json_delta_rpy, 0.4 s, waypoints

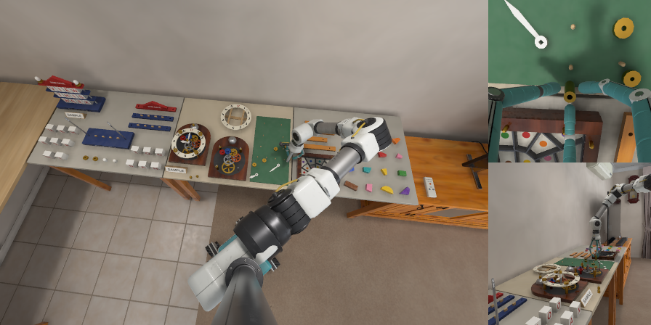R 253 -593 50, -1 0 -100, 30 -95 0, 28, tips 0 -20 199, 17 10 200, -17 10 200. Base. Head -39 67. Camera 18 -50 1228, 30 -24 -92, -62 -78 0

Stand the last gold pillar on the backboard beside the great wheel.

{"arm": {"position": {"x": 0.1, "y": -0.4, "z": -2.4}, "rotation": {"roll": -0.1, "pitch": -0.1, "yaw": 0.0}, "grip": 0.11, "thumb": {"thumb_x": 0.0, "thumb_y": 4.0, "thumb_z": 0.0}, "index": {"index_x": -5.0, "index_y": -3.0, "index_z": 0.0}, "middle": {"middle_x": 4.0, "middle_y": -3.0, "middle_z": 0.0}}, "base": {"forward": -0.1, "left": 0.0, "turn_left": 0.0}}
